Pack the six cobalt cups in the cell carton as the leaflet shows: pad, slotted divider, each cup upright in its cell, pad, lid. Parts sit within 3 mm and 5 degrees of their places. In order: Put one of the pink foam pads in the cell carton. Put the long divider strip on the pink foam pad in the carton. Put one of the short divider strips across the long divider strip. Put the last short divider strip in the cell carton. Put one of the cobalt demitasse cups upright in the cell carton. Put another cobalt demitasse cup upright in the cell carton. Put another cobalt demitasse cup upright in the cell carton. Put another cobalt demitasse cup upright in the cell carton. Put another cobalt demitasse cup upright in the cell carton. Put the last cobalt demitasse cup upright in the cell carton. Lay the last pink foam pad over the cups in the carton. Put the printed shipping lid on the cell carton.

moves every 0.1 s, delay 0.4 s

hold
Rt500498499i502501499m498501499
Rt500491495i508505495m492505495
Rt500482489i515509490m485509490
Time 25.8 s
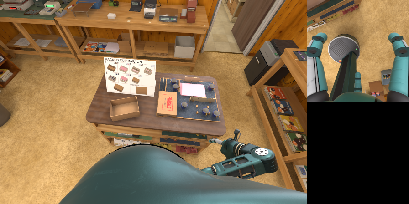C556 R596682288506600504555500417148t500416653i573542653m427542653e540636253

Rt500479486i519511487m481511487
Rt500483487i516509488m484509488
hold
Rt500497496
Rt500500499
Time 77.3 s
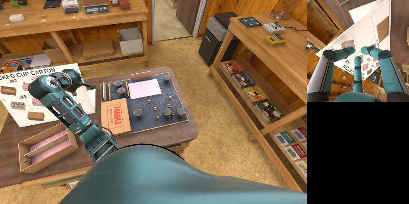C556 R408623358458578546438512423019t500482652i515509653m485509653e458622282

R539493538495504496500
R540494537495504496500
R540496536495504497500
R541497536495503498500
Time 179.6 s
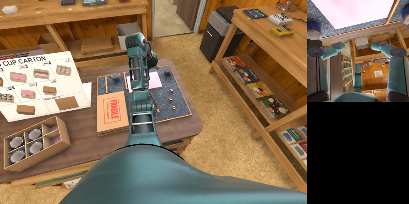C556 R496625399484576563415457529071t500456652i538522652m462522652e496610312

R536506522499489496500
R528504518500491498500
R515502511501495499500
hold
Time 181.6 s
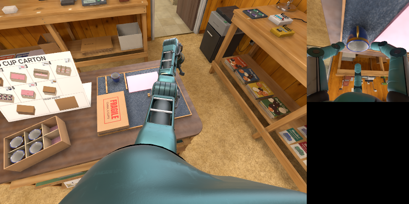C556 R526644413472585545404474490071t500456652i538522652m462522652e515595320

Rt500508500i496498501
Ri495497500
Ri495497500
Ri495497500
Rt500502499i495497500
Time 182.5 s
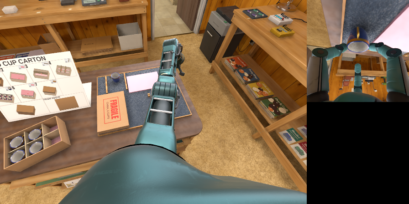C556 R526644413472585545404474491061t500464653i532518653m462522652e515595320

Rt500508498
R499498500
R497486499500499499500
R492475497500497498500
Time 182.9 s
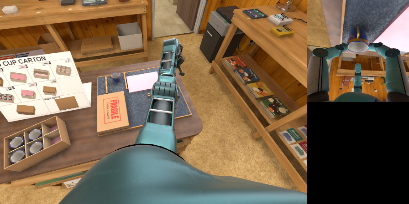C556 R526644413472585545404474491060t500464653i531518654m462522652e515595320

R477473492499492496500
R463478487497487494500
R456482485497484492500
R454484484497483492500
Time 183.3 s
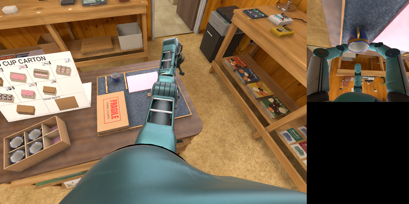C556 R526643412472585545404474490060t500466652i532519655m462522652e514595320

R455486483497483493500
R456486482497483494500
R456487481497483494500
R456488480496483494500
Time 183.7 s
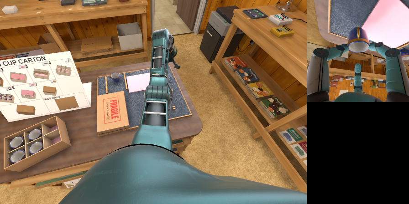C556 R515633408473588539405481477060t500466652i532519655m462522652e507599319

R457490479496483495500
R457491479497482496500
R458492478497482496500
R458492477496482496500
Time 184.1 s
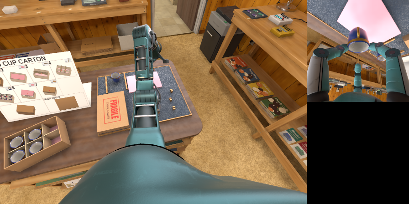C556 R493626399474593528413490452060t500466652i532519655m462522652e497602317

R459493477496482497500
R459493476496482498500
R460494475496483498500
R460495474496482498500
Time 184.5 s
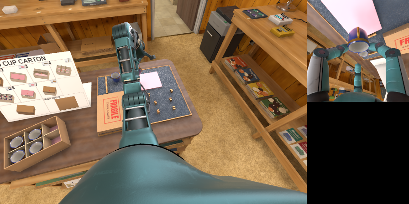C556 R474622390476596517428494431060t500466652i532519655m462522652e487603315

R461496474496482499500
R462496473496482500500
R463496473496482500500
R463496472496482500500
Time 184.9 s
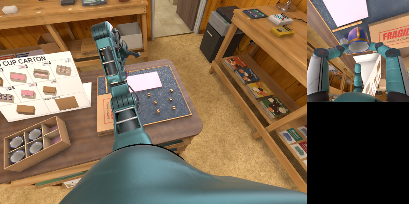C556 R456619379477597505449492415060t500466652i532519655m462522652e478603312

R464497471496482501500
R465498471496483502500
R465499471496483502500
R465499470495482502500
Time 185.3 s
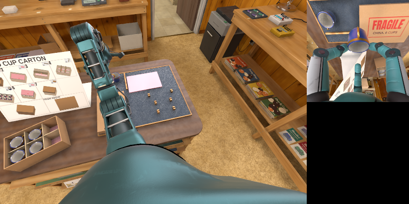C556 R441618368479598495470488405060t500466652i532519655m462522652e469603309

R467500470495482503500
R468500470495483504500
R468502469495483504500
R468502468496483504500
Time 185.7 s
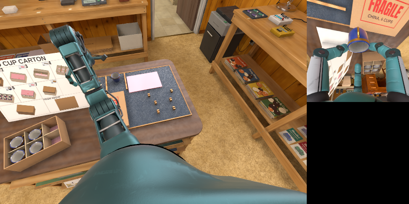C556 R424617353481597482500482402060t500466652i532519655m462522652e462602305

R469504468496483505500
R471505468495483506500
R472506468494483506500
R472507467495484506500
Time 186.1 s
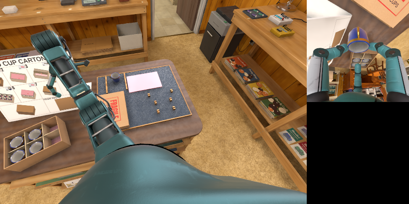C556 R410617340483594470527475407060t500466652i532519655m462522652e456601301

R472508467495484507500
R474509468495485507500
R479508474496487506500
R484506480496490505500
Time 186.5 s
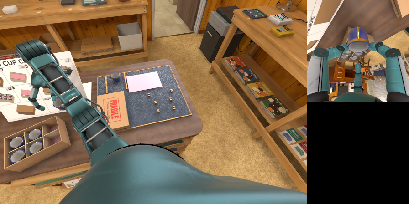C556 R397619325485590460552472419060t500466652i532519655m462522652e451602296

R491503489498495503500
hold
hold
hold
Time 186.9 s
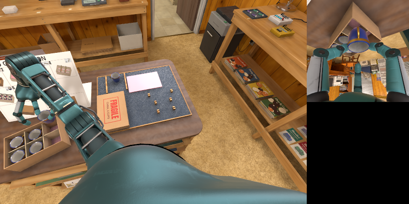C556 R387622313487586451569473433060t500466652i532519655m462522652e447603292

hold
R501507500
R501515500
R501519500
